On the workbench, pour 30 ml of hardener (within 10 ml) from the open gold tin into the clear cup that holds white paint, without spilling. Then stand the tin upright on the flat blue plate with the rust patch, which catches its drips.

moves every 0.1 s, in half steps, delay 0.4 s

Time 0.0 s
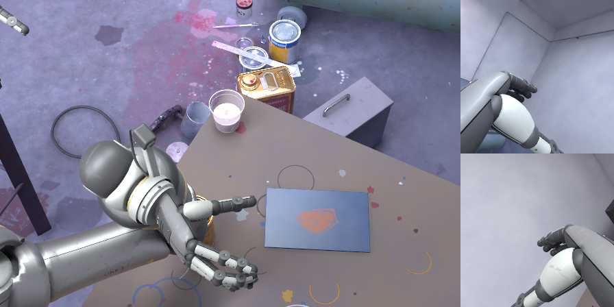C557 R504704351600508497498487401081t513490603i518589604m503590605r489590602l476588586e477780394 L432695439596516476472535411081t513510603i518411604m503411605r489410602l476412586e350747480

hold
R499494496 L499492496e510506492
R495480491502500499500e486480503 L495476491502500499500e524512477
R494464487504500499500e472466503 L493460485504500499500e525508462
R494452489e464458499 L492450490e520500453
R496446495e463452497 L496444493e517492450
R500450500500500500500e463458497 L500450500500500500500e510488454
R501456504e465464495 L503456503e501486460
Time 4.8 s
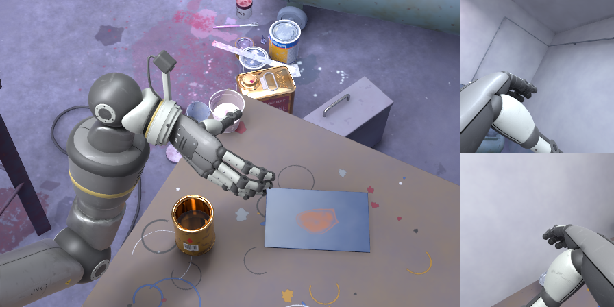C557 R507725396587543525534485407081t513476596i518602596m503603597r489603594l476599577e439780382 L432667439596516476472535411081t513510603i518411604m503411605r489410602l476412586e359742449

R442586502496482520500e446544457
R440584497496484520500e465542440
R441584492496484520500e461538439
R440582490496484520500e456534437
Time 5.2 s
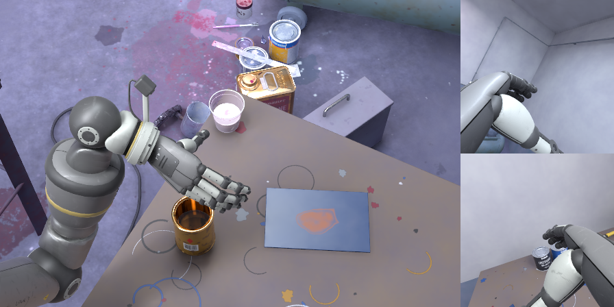C557 R496745400575557534548489413081t513476596i518602596m503603597r489603594l476599577e426791378 L432667439596516476472535411081t513510603i518411604m503411605r489410602l476412586e359742449

R438582491496484520500e456530430
R442582490497486516500e454528425
R446584490497488511500e456524420
R458576493498494507500e472516423
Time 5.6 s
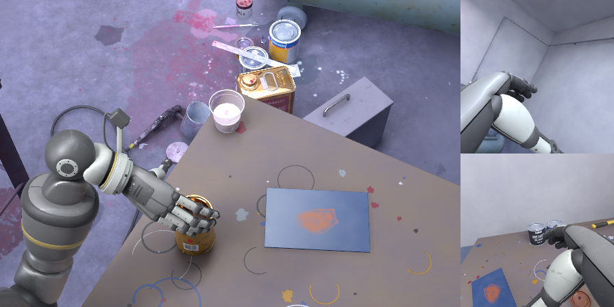C557 R482764400561568541560495420081t513476596i518602596m503603597r489603594l476599577e415800366 L432667439596516476472535411081t513510603i518411604m503411605r489410602l476412586e359742449

R472564499499498504500e478508440
R486548503e482504466
R497530505e489502485
R502516506
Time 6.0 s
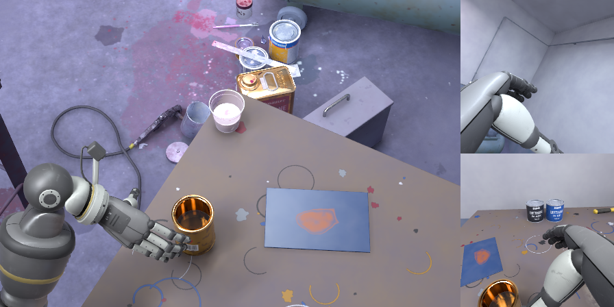C557 R469783398549575545568500426081t513476596i518602596m503603597r489603594l476599577e405807349 L432667439596516476472535411081t513510603i518411604m503411605r489410602l476412586e359742449

hold
hold
hold
R506506504
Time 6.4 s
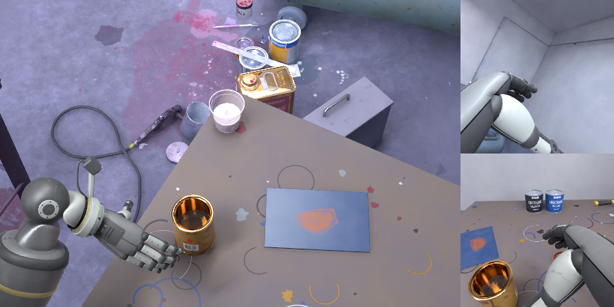C557 R467792398548576545568500427081t513476596i518602596m503603597r489603594l476599577e401808340 L432667439596516476472535411081t513510603i518411604m503411605r489410602l476412586e359742449

R512516511501500497500
R516528518508500491500
R522540522514500485500e511500465
R528552529518500479500e538498449
